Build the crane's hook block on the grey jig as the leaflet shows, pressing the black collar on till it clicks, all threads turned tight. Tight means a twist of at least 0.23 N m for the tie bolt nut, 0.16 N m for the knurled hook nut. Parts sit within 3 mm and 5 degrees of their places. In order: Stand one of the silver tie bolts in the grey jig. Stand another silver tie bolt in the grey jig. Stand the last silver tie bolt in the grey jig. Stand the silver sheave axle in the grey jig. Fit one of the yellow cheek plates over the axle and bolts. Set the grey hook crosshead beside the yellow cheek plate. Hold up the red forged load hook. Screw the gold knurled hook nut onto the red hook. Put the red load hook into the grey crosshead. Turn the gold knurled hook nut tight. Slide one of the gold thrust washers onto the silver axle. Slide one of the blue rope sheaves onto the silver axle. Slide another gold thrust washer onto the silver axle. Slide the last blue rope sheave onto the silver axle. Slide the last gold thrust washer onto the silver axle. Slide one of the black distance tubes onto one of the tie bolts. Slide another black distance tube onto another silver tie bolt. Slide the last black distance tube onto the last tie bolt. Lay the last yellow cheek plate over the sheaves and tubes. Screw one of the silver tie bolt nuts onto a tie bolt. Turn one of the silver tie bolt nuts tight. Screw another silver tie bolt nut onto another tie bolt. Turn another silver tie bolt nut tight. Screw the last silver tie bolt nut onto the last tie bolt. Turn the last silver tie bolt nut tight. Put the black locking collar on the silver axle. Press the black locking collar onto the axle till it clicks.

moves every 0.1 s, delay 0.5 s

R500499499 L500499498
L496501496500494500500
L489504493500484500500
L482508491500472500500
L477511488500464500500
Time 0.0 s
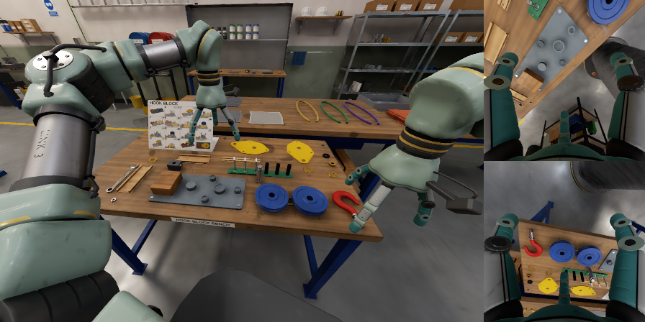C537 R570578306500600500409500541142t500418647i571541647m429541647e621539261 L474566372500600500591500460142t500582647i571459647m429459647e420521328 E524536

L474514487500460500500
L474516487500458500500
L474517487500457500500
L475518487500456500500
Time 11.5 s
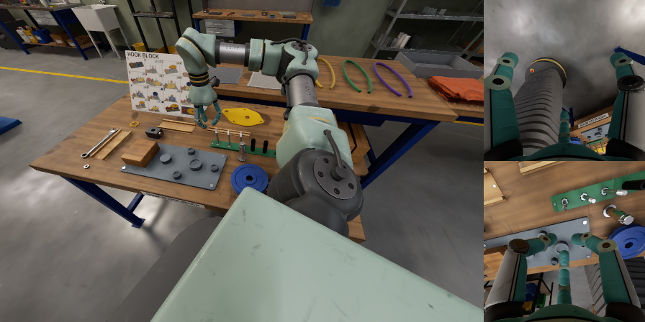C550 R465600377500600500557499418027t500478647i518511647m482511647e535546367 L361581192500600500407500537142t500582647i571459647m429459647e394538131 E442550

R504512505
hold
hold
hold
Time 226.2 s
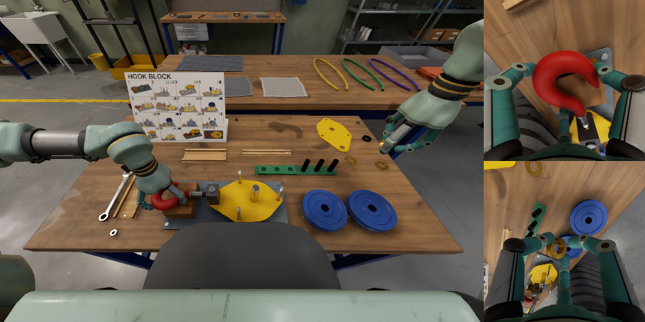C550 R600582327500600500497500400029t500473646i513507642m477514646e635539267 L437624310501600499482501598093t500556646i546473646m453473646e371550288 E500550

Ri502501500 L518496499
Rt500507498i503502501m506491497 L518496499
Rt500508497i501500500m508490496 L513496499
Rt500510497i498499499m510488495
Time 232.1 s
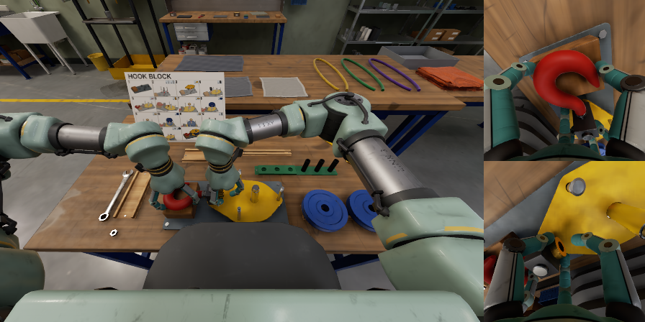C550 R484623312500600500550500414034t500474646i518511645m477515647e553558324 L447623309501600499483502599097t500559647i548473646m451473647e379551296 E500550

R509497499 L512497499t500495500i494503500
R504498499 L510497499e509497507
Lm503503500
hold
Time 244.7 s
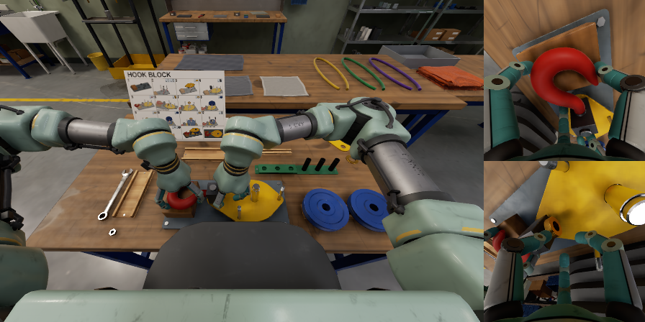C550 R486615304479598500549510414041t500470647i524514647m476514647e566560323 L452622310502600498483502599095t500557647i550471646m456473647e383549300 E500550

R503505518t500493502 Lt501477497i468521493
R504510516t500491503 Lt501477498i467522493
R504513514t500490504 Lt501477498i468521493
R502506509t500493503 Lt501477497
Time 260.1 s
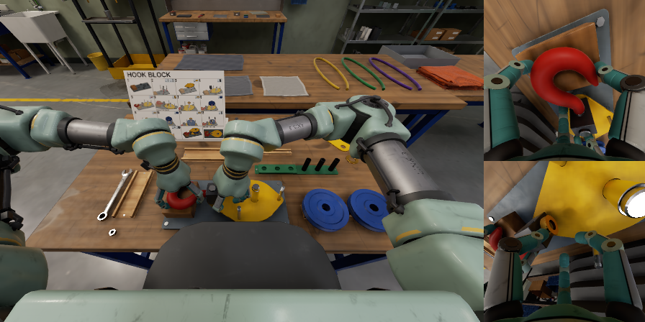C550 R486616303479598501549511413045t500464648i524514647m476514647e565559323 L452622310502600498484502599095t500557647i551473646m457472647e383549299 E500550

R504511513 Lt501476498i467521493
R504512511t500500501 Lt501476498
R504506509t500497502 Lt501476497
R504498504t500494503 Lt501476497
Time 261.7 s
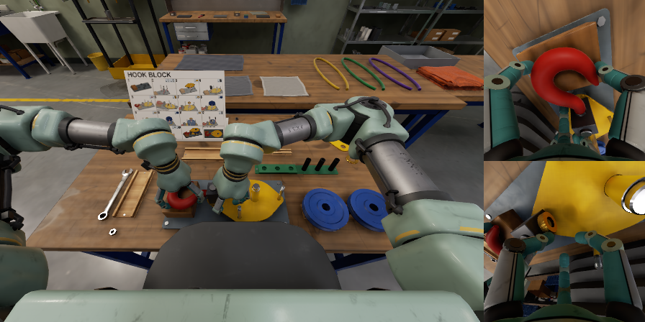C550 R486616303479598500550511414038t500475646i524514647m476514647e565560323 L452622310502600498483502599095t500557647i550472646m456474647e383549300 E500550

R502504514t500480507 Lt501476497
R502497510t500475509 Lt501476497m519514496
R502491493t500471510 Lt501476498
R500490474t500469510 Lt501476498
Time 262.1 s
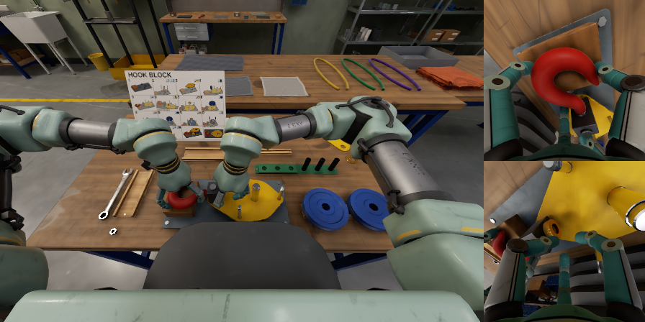C550 R486617308479598500550510414032t500483642i524514647m476514647e566560324 L452622310502600498483502599095t500557647i550472646m455474647e384550301 E500550

R500496467t500498501 Lt501475497i469522493
R499502475t500508499 Lt501475497
R499505491t500511498 Lt501476498i468521494m517516497
R500504502t500511497 Lt501477498i468520494
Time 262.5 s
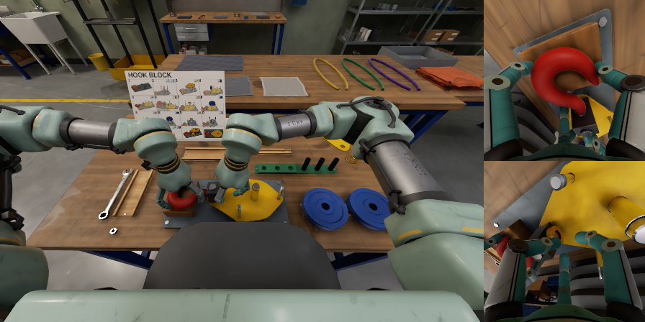C550 R486617311479598500550511414036t500477644i524514647m476514647e567560324 L452622310502600498483502598095t500557647i550472646m455474647e383550301 E500550

R500503508t500512497 Lt501477498
R501503511t500512497 Lt501477498
R502505513t500510498 Lt501477498m517517497
R503507513t500508498 Lt501476498i466520493
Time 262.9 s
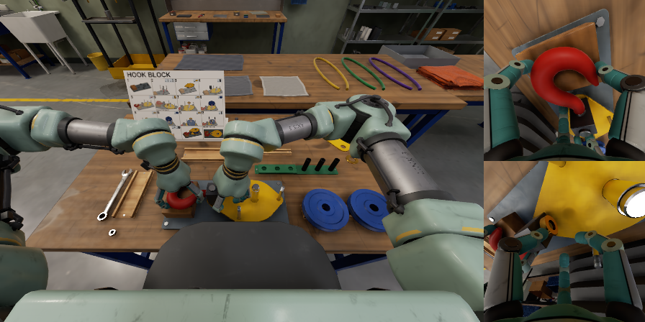C550 R486616303479598501548511413045t500463649i524514647m476514647e565559323 L452622310502600498483502599095t500557647i551473646m457473646e383549299 E500550

R503511513t500505499 Lt501476498
R504512511t500501500 Lt501476498i467520493
R505506510t500498502 Lt501476498
R505498505t500495503 Lt501476498
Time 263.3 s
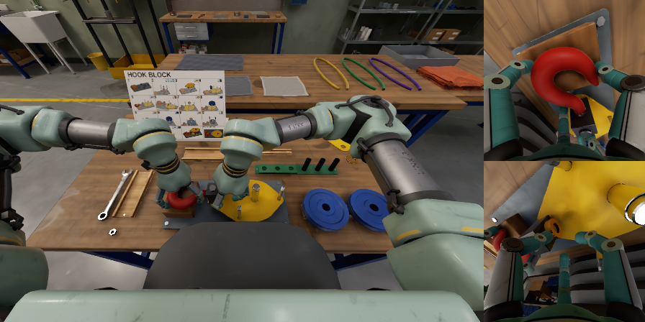C550 R486616306479598501550512414039t500472646i524514647m476514647e566559323 L452622310502600498484502599095t500557647i551473646m456473647e384549300 E500550

R503492487t500493504 Lt501476497
R501486469t500494503 Lt501475497i469520493
R501488466t500496501 Lt501475497
Lt501476497
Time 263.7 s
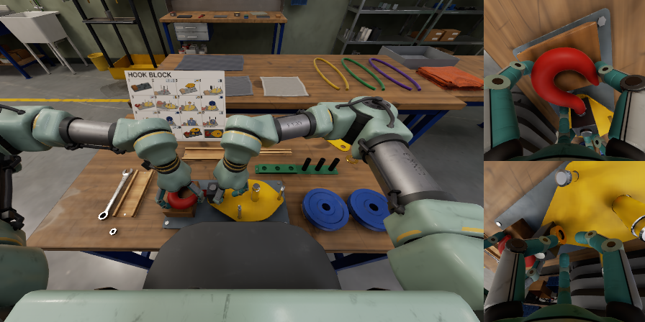C550 R485617310478598501550512414034t500481643i524514647m476514647e567560323 L452622310502600498484502599095t500557647i550472646m455474647e384549300 E500550

Lt501477497
Lt501477497
Lt501476497
Lt501476497
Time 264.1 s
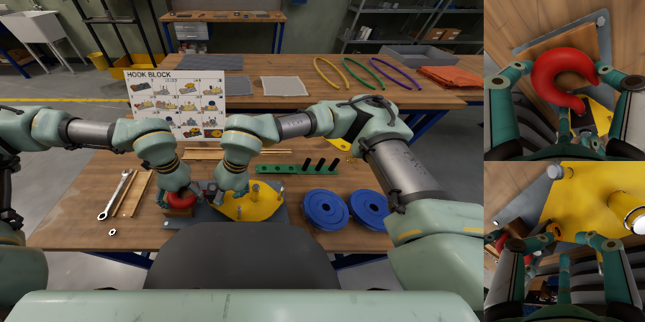C550 R486615306479598500550511414039t500473647i524514647m476514647e566559323 L452622310502600498484502599095t500557647i550472646m456473647e383549299 E500550

R500499503t500495500i505502500m495503500 Lt501476498
R500500510500500501500 Lt501476498
R499500518500500502500i504502500 Lt501477498
R499501523500500503500 Lt501476498
R499503522500500503500 Lt501476497
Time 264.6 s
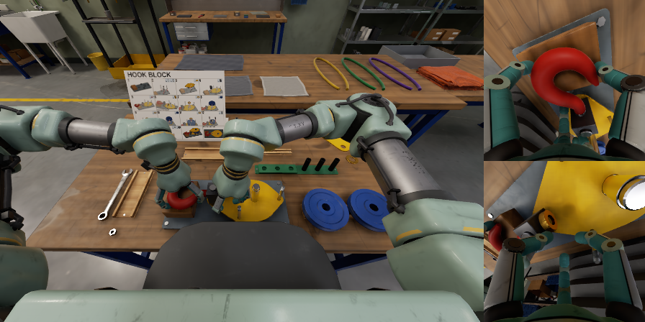C550 R486614302479598500550510414039t500472647i524514647m476514647e565558323 L452622310502600498484502599095t500557646i550472646m455474647e383549300 E500550

R500506517t500497500 Lt501476497
R500510511 Lt501476497
R501514506t500496501 Lt501476497
R501516502502500501500t500496501 Lt501476498
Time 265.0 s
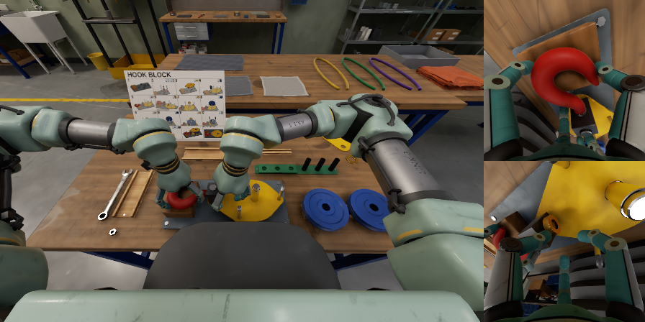C550 R486615306479598500550511414048t500469646i528516647m471516647e566558323 L452622310502600498483502599095t500557647i550472646m455474647e383549300 E500550

R502515499504500501500 Lt501476498
R502510498509500501500t500501500 Lt501476498
R501505497515500500500 Lt501476498
R500501497516500500500 Lt501476497m518515496
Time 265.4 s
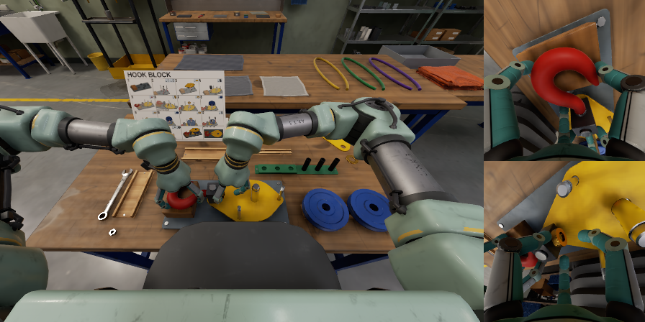C550 R485617311477597500549512414049t500468646i528516647m471517647e568560322 L452622310502600498483502599095t500557646i550472646m455474647e383549300 E500550

R500499497512500500500 Lt501476497
Lt501476497
Lt501476498
R501499499 Lt501476498
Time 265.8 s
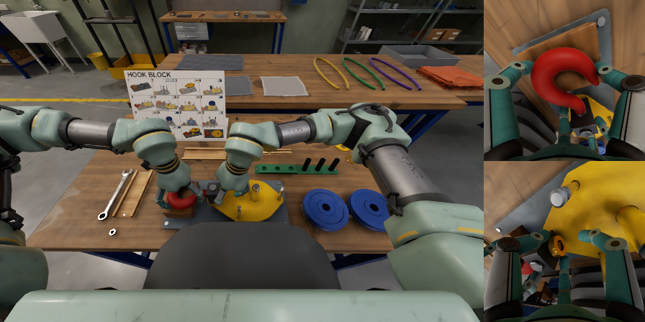C550 R486622312476597505549516414051t500466647i528516647m471517647e569563322 L452622310502600498483502599095t500557647i550472646m455474647e383549300 E500550

Lt501476498
Rt500505500i496498500m504498500 Lt501470496i460526488m523519494
Rt500512500i489494500m511494500 Lt501462492i451530481m533524489
Rt500512500 Lt501461492i450531480m534525489
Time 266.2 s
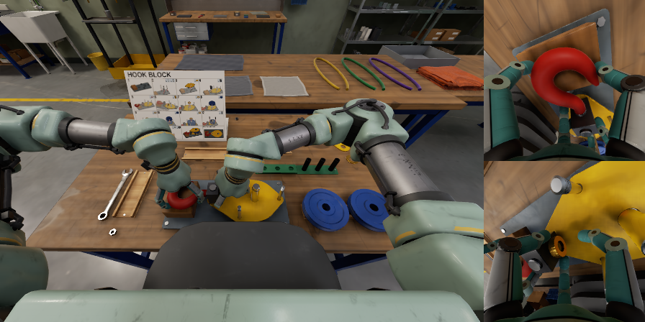C550 R485622312476596517549527417050t500467647i528516647m471517647e566561323 L452622310502600498483502599095t500557646i550472646m456474647e384549300 E500550

Rt500506497i493496497m507496497 Li450531479m534525488
Rt500517491i481489488m521486487 Lt501462492i452530482
Rt500528483i471483477m533479475 Lt501462492i453529482
R502499498499500500500t500531482i473484477m535477472 Lt501462492
R502499498493499500500t500533482i483490488m536475472
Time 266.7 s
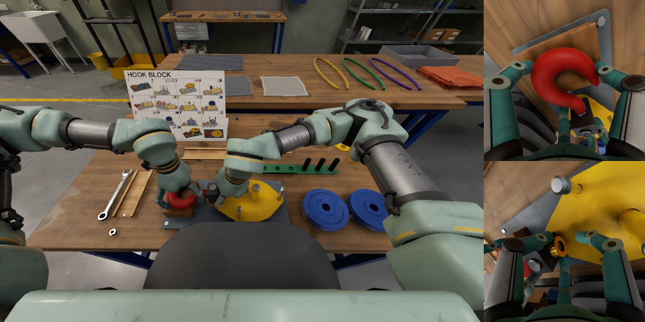C550 R485622312476596517549527417038t500472648i523513647m476514647e566561323 L452622310502600498484502599094t500557646i550473646m456474646e383549300 E500550

R503498499487499500500i492495497m533472473
R502499500482499500500i492495496m531471473
R502499500479499500500i491494493m530469472 Lt501463493m533525489
R502500500478499500500
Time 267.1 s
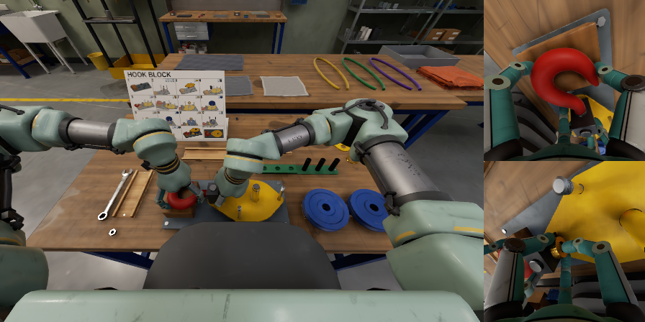C550 R485622312476596517549527417018t500475645i499500633m481516645e566561323 L452622310502600498484502599094t500556646i549472646m456473646e384549300 E500550

R502500500477500500500
R502500500477500499500t500531483i491494492m530467471
R502500500477500499500
R502501500476499500500m529467472
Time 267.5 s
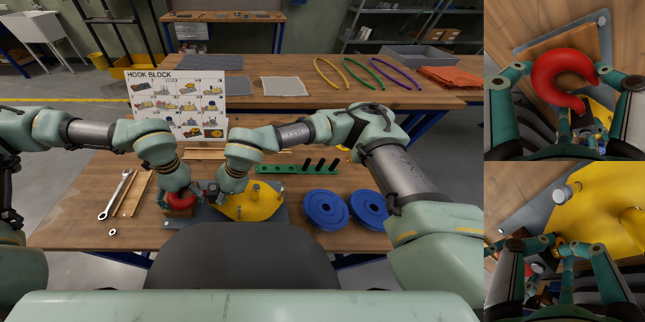C550 R485622312476597505549517414017t500476645i498500634m483518645e568563322 L452622309502600498484503599094t500556646i549472646m456473646e384549300 E500550

R501502500477499500500
R501501499483499500500i491494492m528466471 Lt501463493i452530481m532524490
hold
Lt501463493i453530482
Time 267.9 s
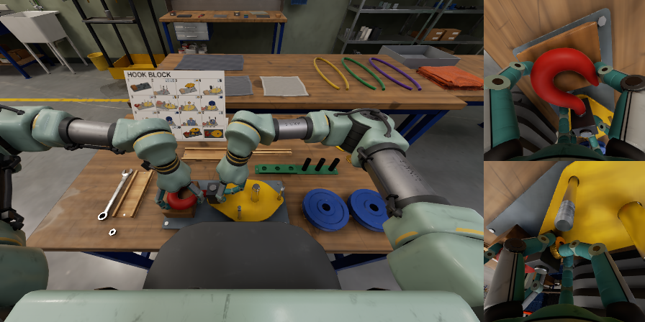C550 R485622312476595483549497413017t500476645i498500634m484518645e570567322 L452622309502600498484503599094t500556646i549472646m456473646e384549300 E500550

R501500497i493494493m528464470
hold
hold
Rt500516493i497497497m520481487
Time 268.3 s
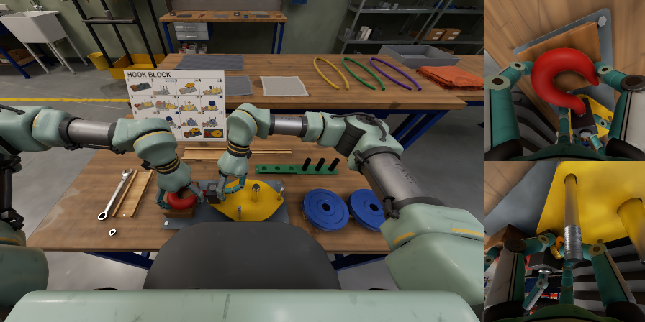C550 R485622312476590463549479415018t500476645i497501634m484518645e569570321 L452622309502600497484503599094t500556646i549472646m456473646e384549300 E500550

Rt500501500i500500501m501500500
Rt500499500i501501500m499500500
Rt500498500i502501500m498501500
Rt500497499i503501500m497501499
Rt500493500i515507506m493501500
Rt500491501i523511510m492499500 Lt501463493i454530483
Rt500490502i523511510m493498501 Lt501463493
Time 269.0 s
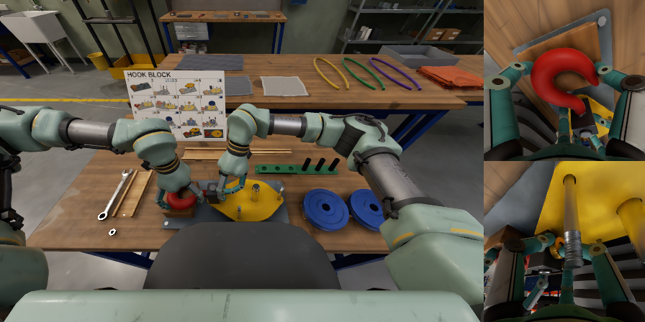C550 R485622312476589462549477416020t500475645i497502634m483519646e569570321 L452622309502600498484503599094t500556646i549472646m456473646e383549300 E500550

Rt500490503i517508507m496497501 Lt501462492
Rt500490502i510505503
R500498499505500501500t500491502i506503502m499499500
R502495498514500500500t500501500m499499500 Lt501463493i453530482
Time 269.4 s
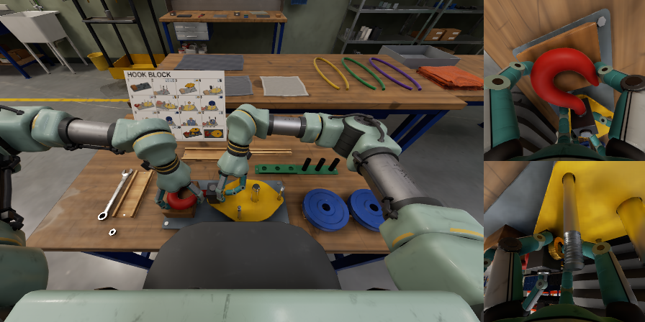C550 R485622312476589461549476416029t500470645i505506637m478520646e568571321 L452622310502600498484502599094t500556646i549472646m456473646e383549300 E500550

R503492497524500500500t500507500
R503490496531500500500t500508500
R502488495530500500500 Lt501462492i454530482m532523490
R502485496524500501500 Lt501463492
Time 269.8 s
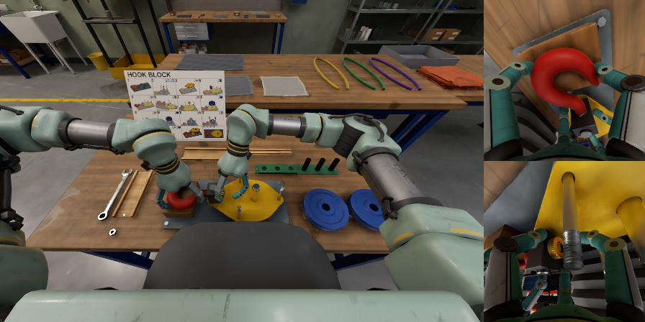C550 R485622312476589461549476416052t500460647i526515645m472517647e568571321 L452622310502600498483502599094t500556646i549472646m456473646e383549299 E500550

R502481497515500501500 Lt501463493
R502476498
R502477499 Lt501463492
R501483499 Lt501462492
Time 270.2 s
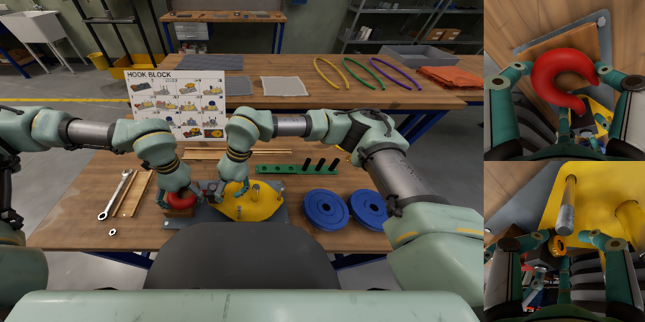C550 R486621312476596483549497413050t500466647i528517646m472516647e570566322 L452622310502600498483502599094t500556646i549472646m456473646e383549300 E500550

hold
Lt501463492
Lt501463492
hold
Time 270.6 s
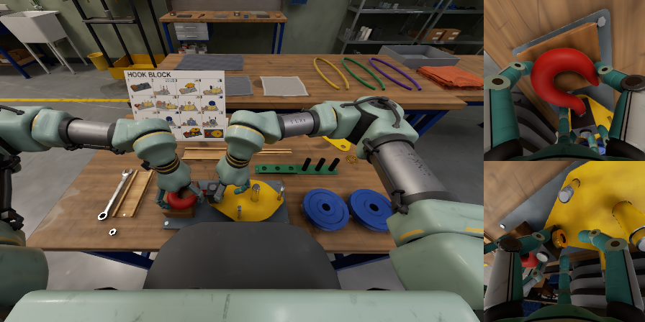C550 R486615312476597500549512414049t500467647i528517646m472516647e570559322 L452622310502600498483502599094t500556646i549472646m456473646e383549300 E500550

L502500500501499501500t501472496i464524490m525518494
Lt501490500i487509500m509506500
Lt500501500i501500500m499500500
Lt500502500i501499500m498499500
Lt500503500i501498500m496499500
L501499499t500503500i502498500m496499500
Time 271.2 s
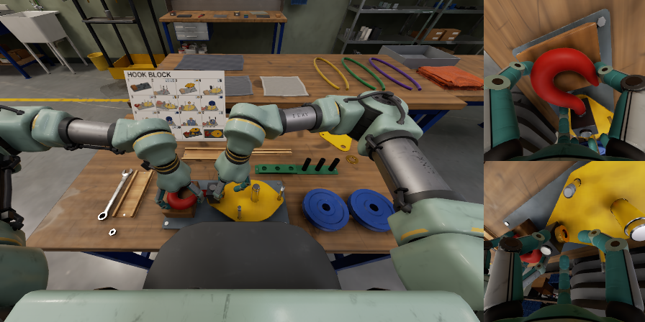C550 R486612312476597500549512414049t500467647i528517646m472516647e569557322 L452622310502600498483502599094t500556646i549472646m456473646e383549300 E500550

Lt500509500i507495500m489495500
Lt500507500i508495500
Lt500504500i507495500
Li499500500
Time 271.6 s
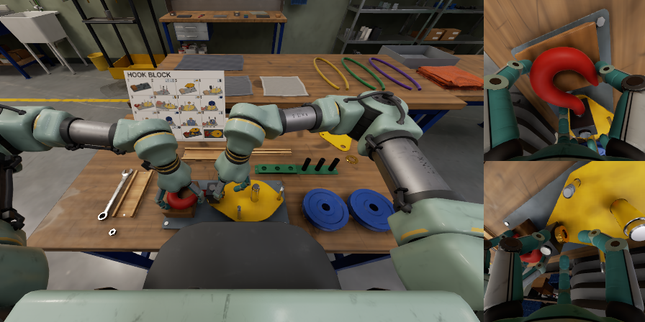C550 R486612312476597500549512414049t500467647i528517646m472516647e569557322 L452622310501600499483502598099t500559646i553470646m455472647e384549300 E500550

hold
hold
L501497499i498501500
L501490499
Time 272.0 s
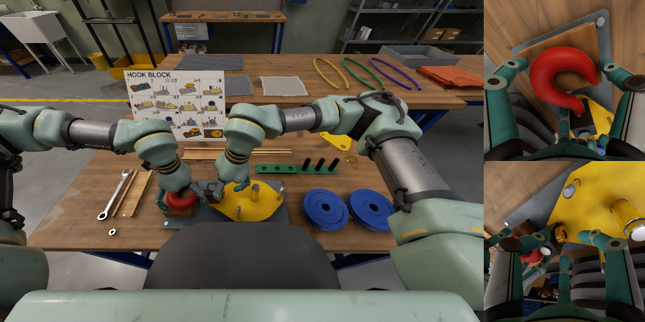C550 R485612312476597500549512414049t500467647i528517646m472516647e569557322 L452622310501600499483501598117t500566646i560466646m445467647e384549300 E500550

L501481499
L501473499
L501470498
L501470499
L501474499
L501482499
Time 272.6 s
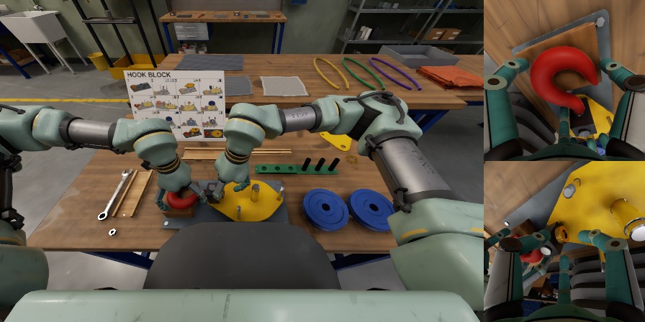C550 R485612312476597500549512414049t500467647i528517646m472516647e569557322 L452621310501600499482501598116t500566646i558467646m443467647e384549300 E500550

L501489499
hold
hold
hold
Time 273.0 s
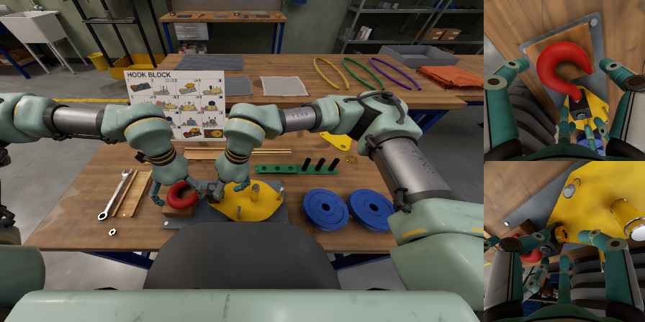C550 R485612312476597500549512414049t500467647i528517646m472516647e569557322 L452613310501600499483501598116t500566646i557467646m443467647e383544299 E500550

hold
hold
L501499499
L502499499
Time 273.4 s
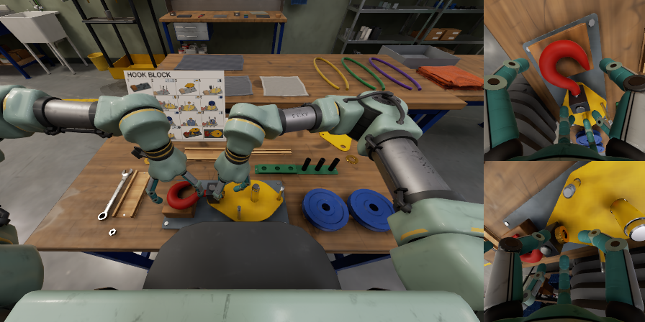C550 R485612312476597500549512414049t500467647i528517646m472516647e569557322 L452609310501600499483501598116t500566646i557467646m443467647e383542298 E500550

hold
hold
L501499499
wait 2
Li500500501m499500500
Lt500505501i504498501m495498501
Lt500510501i509495501m490495501
Lt500513500i511494500m488493500
Lt500510499i509495499m491495499
hold
Lt500502500i502499500
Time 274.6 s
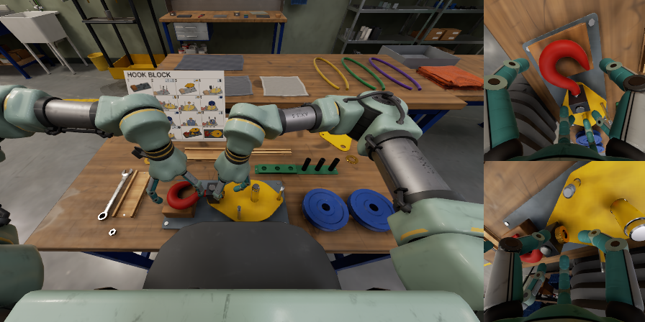C550 R485612312476597500549512414049t500467647i528517646m472516647e569557322 L452609310501600499482501598117t500567646i558467647m443467647e383542298 E500550

hold
hold
R505486499500502499500 L497492505500501500500t500489500i492505500m507504500
R511473500500505498500 L493485511t500487500i489506500m511506500
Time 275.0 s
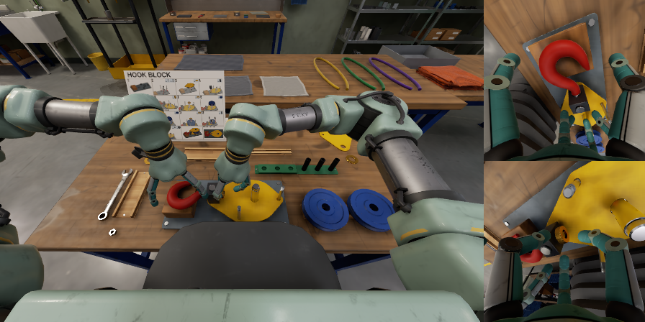C550 R485612312476597500549512414049t500467647i528517646m472516647e569557322 L452609310501600499482501598142t500581646i570460647m430460647e383542298 E500550

R524459502500508497500 L488480520500502500500t500489500i490505500m510506500
R536454503500510497500 L484480526t500493500i491505500m509505500
R550456504500511496500 L479483534501503500500t500494500i491506500m510506500
R559460505500511496500 L475486539t500495500i491506500m510506500
R564466506499511496500 L470489544501503501500t500495500i491505500m510505500
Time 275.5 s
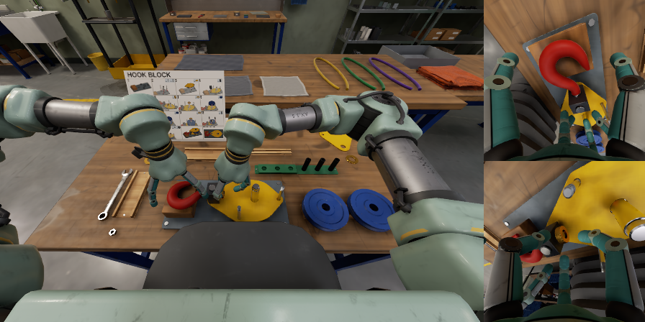C550 R486612312476597500549512414049t500467647i528517646m472516647e569556322 L452609310501600499483502598142t500579647i569460647m431460647e383542298 E500550

R567471506499511496500 L465493547501503501500t500494500i490505500m510506500
R569476506499512496500 L460497549501504501500t500492500i490505500m510506500
R570480506499512496500 L455502549t500492500i490506499m510506498
R570482507499512496500 L451506547501504501500t500491500i490506495m510506493
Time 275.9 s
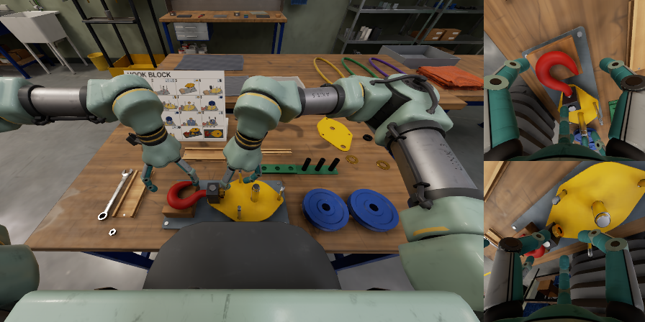C550 R495599313479598502541511409049t500467647i528517646m472516647e577547320 L447604318501600499485502599113t500566647i556468647m445468647e381538295 E500550

R571484507499512496500 L448511545501504501500t500492500m504502497
R571486507498512495500 L446516541501504501500t500492499i495503494m504502495
R572488507498512495500 L446521538501504500500t500489493
R572490507498512496500 L447526533501504500500t500497500i496502499m505503498
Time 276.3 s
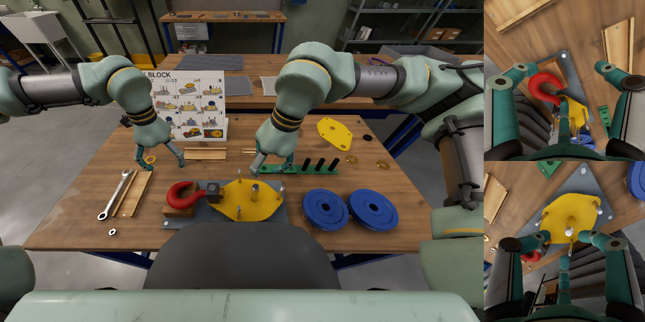C550 R515590316483599504530509405049t500467647i528517646m472516647e594540312 L437601332501600499488501599090t500558647i544474647m457475647e378537293 E500550

R572491507498512496500 L450531528t500486499i485509494m515509494
R572492507499512496500 L456537522501503501500t500496496i501500500m499500500
R572493507498512496500 L463542517501503501500t500490496i493504497m507504497
R572493507498512496500 L473544512501503501500t500486494i487507494m513507494
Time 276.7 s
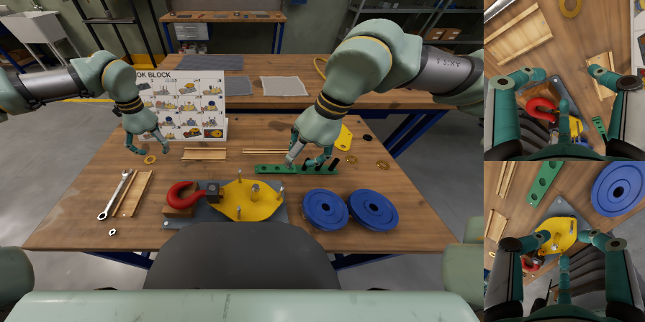C550 R537585318488599505517507402049t500467647i528517646m472516647e612537299 L421604347501600499492501600068t500548647i534480642m465480642e377539292 E500550

R572494508498512496500 L482541507501503501500t500503499i505497501m495497501
R571496508498511496500 L491529503t500508499i511494503m489494503
R567497507498511496500 L496515501
R558498505498509497500
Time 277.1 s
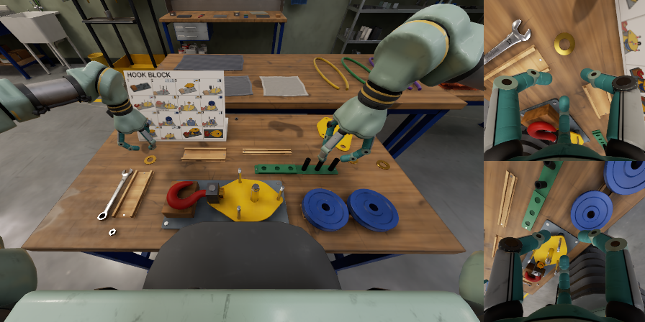C550 R560582321493600504505504400049t500467647i528517646m472516647e624536285 L404614357501600499496501600046t500535644i525486638m475486638e377544293 E500550

R545499503499507497500
R529499502499505498500
Lt500500499
R505499500500501499500 Lt500501500
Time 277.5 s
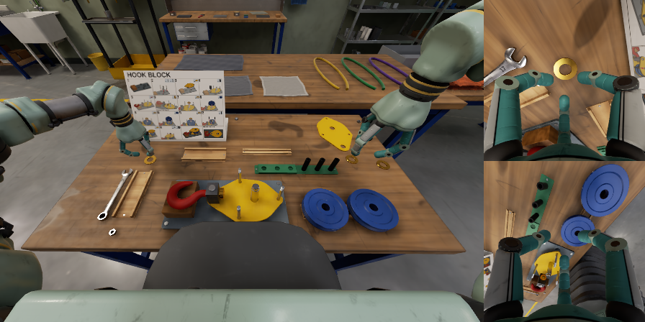C550 R582581324497600502492502400049t500467647i528517646m472516647e632537273 L397627360500600499499501600048t500534640i527485638m473485638e377552294 E500550

R500499499
hold
hold
hold
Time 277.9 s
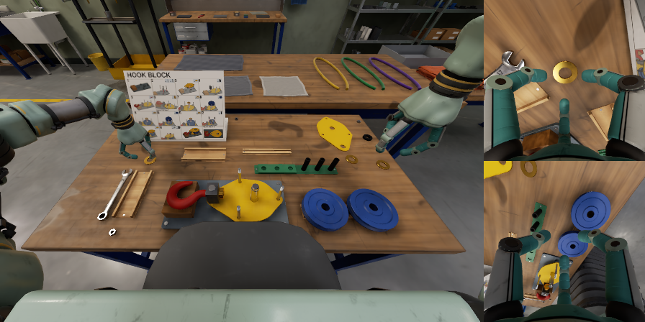C550 R598581326499600500483500401049t500467647i528517646m472516647e635538267 L397628361500600500499500600059t500537640i533481639m467481639e377552294 E500550

hold
R498499499 L499499499
hold
hold
